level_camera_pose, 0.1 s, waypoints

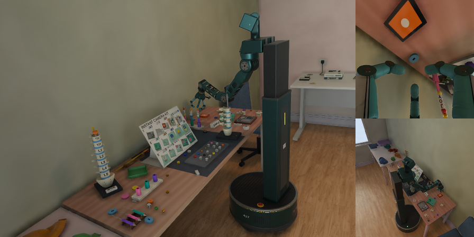R 83 739 2292, -37 92 -10, -19 -18 -97, 46, tips 0 -31 136, 27 16 136, -27 16 136. Base. Camera 841, -4 33 94, 99 12 0
R521685823463592490481482403046t500500500i500500500m500500500 B500500500

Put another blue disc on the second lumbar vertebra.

R517691818480598491503492400046
